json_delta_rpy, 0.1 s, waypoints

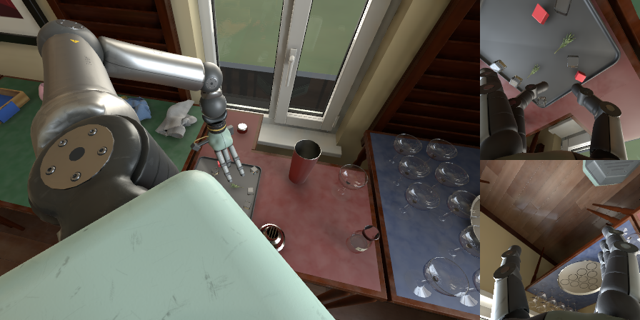R 423 -540 1083, 0 0 -100, 0 100 0, 126, tips 0 -75 145, 23 74 147, 0 74 147, -23 74 147. L 346 478 830, -2 -12 -99, 13 98 -12, 37, tips 0 28 145, 23 -99 133, 0 -27 146, -23 -103 129. Base. Head 52 53. Camera 98 59 1476, 37 47 -80, 79 -62 0

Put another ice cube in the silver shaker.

{"right": {"position": {"x": 0.4, "y": -0.4, "z": -0.3}}, "left": {"position": {"x": -19.8, "y": 17.7, "z": -18.8}, "rotation": {"roll": 0.0, "pitch": 0.1, "yaw": 3.0}, "thumb": {"thumb_x": 0.0, "thumb_y": -0.1, "thumb_z": -0.1}, "index": {"index_x": 0.0, "index_y": -4.2, "index_z": -4.1}, "middle": {"middle_x": 0.0, "middle_y": -0.1, "middle_z": -0.1}, "ring": {"ring_x": 0.0, "ring_y": -0.2, "ring_z": -0.2}}, "base": {"forward": -0.2, "left": -0.3, "turn_left": -0.1}, "head": {"pan": -0.4, "tilt": 0.0}}
